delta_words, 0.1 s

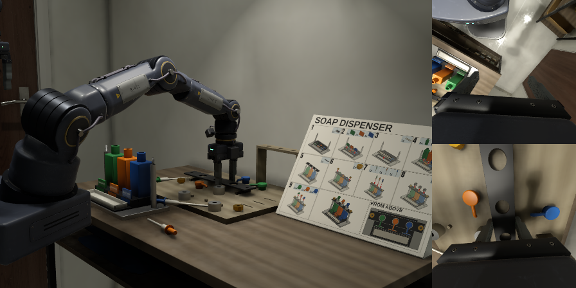R 31 370 1550, 0 100 0, 76 0 65, 47. L -641 68 1445, 0 100 0, -93 0 37, 110. Base. Camera 1192, 0 16 99, 100 0 0

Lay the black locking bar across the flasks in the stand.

R left 19 up 29 near 10 close 10 L right 0 tipaway 0 B500500500
